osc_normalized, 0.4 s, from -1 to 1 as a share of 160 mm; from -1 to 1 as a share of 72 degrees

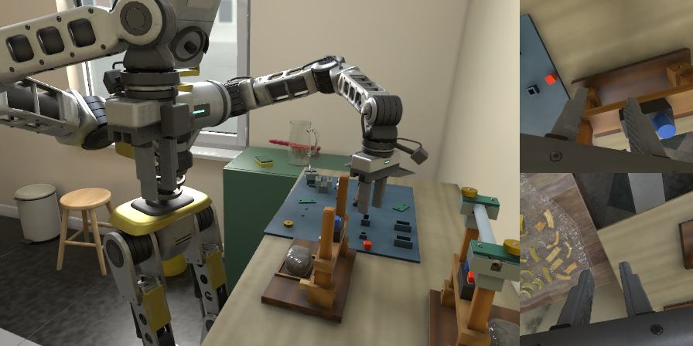R 403 -329 342, 0 0 -100, -20 98 0, 29. L 538 120 192, -1 0 -100, -22 -98 0, 41. Base. Camera 791 -615 532, -57 75 -34, 79 61 2

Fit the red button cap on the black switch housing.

[0.000, 0.000, 0.000, 0.000, 0.000, 0.000, 0.47, 0.012, 0.252, -0.242, 0.006, 0.001, 0.218, 0.25, 0.000, 0.000, 0.000]
